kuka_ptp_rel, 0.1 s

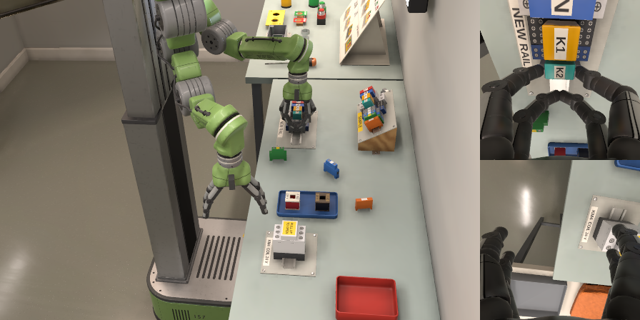R joints 62 -38 83 68 118 150 46, 241 -493 145, 0 0 -100, 98 19 0, 126, tips 18 -74 147, 18 74 147, -18 74 147, -18 -74 147. L joints -27 -39 67 73 50 -123 -108, 357 20 52, -1 -14 -99, 100 2 -2, 36, tips 19 24 146, 18 -28 147, -18 -5 145, -18 5 146. Torso joints 798. Base. Camera 487 -1551 1142, -16 77 -62, 99 15 -7

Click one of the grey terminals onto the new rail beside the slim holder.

R: PTP_REL {A1 -0.02, A2 0.03, A3 -0.06, A4 0.01, A5 0.02, A6 -0.03, A7 0.05}
L: GRIP(37.0)
L: SET_thumb({thumb_x -0.1, thumb_y 26.2, thumb_z 7.1})
L: SET_index({index_x 0.0, index_y -29.7, index_z 12.4})
